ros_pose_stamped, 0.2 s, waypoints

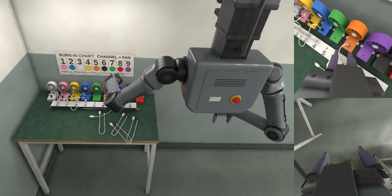R 219 -235 126, 0 0 -100, 0 -100 0, 94. L 519 576 142, 42 37 -83, 37 -90 -21, 30. Base. Camera -762 420 1133, 77 -9 -63, -7 -100 7
right_pose: {position: {x: 0.2190, y: -0.2346, z: 0.1265}, orientation: {x: -1.000, y: 0.000, z: -0.001, w: 0.000}}
right_gripper: {position: 0.0940}
left_pose: {position: {x: 0.5188, y: 0.5757, z: 0.1421}, orientation: {x: -0.943, y: -0.158, z: -0.248, w: 0.153}}
left_gripper: {position: 0.0298}
base: {forward: 0.0000, left: 0.0000, turn_left: 0.000}

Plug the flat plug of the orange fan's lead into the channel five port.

right_pose: {position: {x: 0.2188, y: -0.2346, z: 0.1264}, orientation: {x: -1.000, y: 0.000, z: -0.001, w: 0.000}}
left_pose: {position: {x: 0.5091, y: 0.5826, z: 0.1430}, orientation: {x: -0.951, y: -0.097, z: -0.229, w: 0.186}}
